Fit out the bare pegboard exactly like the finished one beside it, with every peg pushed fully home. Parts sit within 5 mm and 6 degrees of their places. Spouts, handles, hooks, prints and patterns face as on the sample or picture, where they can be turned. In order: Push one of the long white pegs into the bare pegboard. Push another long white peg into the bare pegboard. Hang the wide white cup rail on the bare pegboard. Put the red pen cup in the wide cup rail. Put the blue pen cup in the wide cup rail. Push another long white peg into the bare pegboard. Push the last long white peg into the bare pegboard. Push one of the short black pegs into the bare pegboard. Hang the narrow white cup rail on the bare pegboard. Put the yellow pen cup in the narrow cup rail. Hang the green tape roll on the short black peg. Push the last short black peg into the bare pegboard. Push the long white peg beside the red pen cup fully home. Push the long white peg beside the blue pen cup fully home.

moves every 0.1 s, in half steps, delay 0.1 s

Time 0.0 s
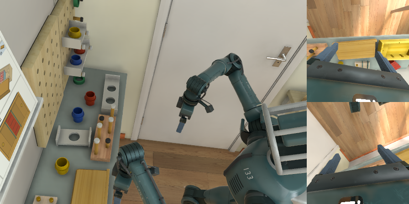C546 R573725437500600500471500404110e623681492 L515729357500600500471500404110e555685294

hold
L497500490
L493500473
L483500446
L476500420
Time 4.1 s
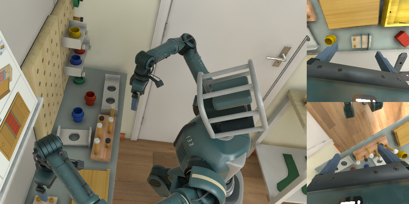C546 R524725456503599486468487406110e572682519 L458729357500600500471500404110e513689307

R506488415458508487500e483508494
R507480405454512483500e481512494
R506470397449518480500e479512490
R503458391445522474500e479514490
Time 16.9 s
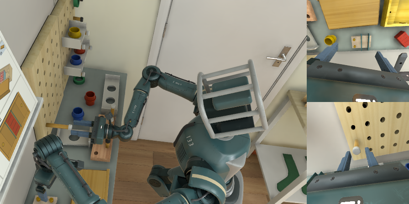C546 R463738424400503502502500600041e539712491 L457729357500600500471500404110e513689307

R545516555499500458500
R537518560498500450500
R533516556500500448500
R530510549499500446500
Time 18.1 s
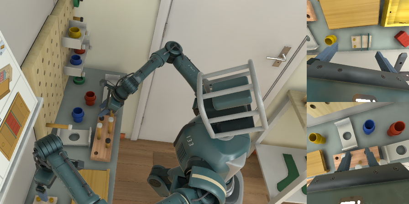C546 R485745456454589502503499600041e558691513 L458729357500600500471500404110e513689307

R547512559498500448500e507498505
R545510557498500450500e502500502
R538510548499498458500e498500498
R526508535500500470500e496506498
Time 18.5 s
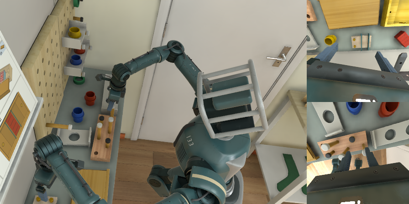C546 R495748469492600500502500600041e560691515 L457729357500600500471500404110e513689307

R517504520500500482500e496504498
R507502507501500492500
hold
hold
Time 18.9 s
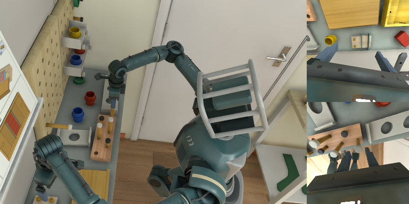C546 R497748472500600500502500600041e560691514 L457729357500600500471500404110e513688307

hold
R500518502
R500538504
R500548504
R498542502
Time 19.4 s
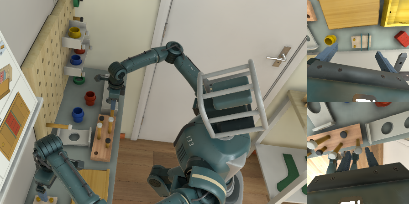C546 R497753472500600500502500600041e560694515 L457729357500600500471500404110e513688307

R500528500
hold
hold
hold
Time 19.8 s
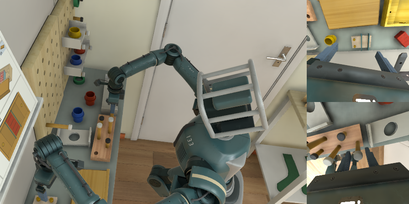C546 R497758472500600500502500600041e559696515 L458729357500600500471500404110e513688307

R500500500500500500460
R500500500500500500460
R500500500500500500460
hold
hold
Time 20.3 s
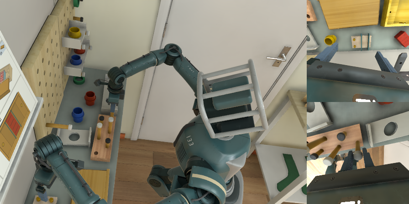C546 R497758472500600500502500600023e559696515 L458729357500600500471500404110e513688307

hold
R500488500
R500468500
R496448500500500504500
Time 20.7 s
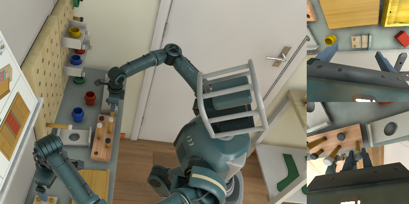C546 R497756472500600500502500600022e559695515 L457729357500600500471500404110e513688307

R490438501499500508500e510468499
R480446502500500518500
R464464504500500532500
R454484506501500544500
